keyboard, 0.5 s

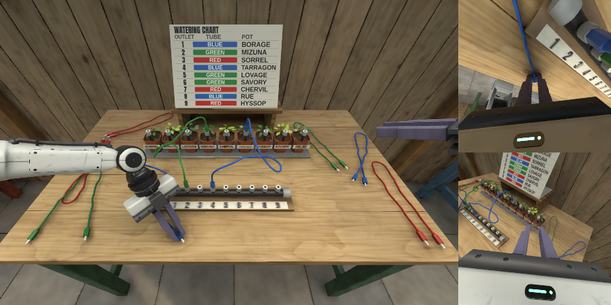R 380 288 363, -45 56 70, 84 0 54, 24. L -150 558 221, 33 89 -32, 70 0 72, 14. Base. Head 0 45. Camera 574, 0 71 70, 100 0 0

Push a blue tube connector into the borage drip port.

L> r19 x14
